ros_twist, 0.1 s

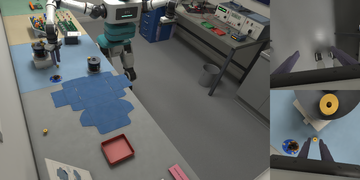R 263 -635 53, 0 0 -100, -64 77 0, 34. L 490 155 235, 0 0 -100, 0 -100 0, 128. Base. Camera 1541 -822 948, -59 44 -68, 50 86 11

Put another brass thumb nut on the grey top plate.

right_twist: {linear: {x: 0.003, y: 0.009, z: -0.053}, angular: {x: 0.00, y: 0.01, z: 0.44}}
right_gripper: {position: 0.034}
left_twist: {linear: {x: 0.000, y: 0.000, z: 0.000}, angular: {x: 0.00, y: 0.00, z: 0.00}}
left_gripper: {position: 0.128}
cmd_vel: {linear: {x: 0.000, y: 0.000}, angular: {z: 0.00}}
